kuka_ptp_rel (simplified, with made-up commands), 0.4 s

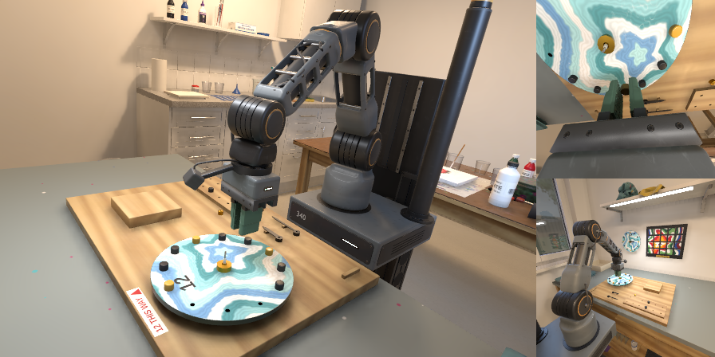R joints -13 25 100 0 56 13, 509 101 110, -1 0 -100, -1 -100 0, 14. Torso joints 486. Base. Camera 858 517 393, -64 -69 -33, -75 65 12

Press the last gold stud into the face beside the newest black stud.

PTP_REL {A1 -7.85, A2 10.66, A3 -16.32, A4 0.03, A5 5.65, A6 7.84}
GRIP(0.0)
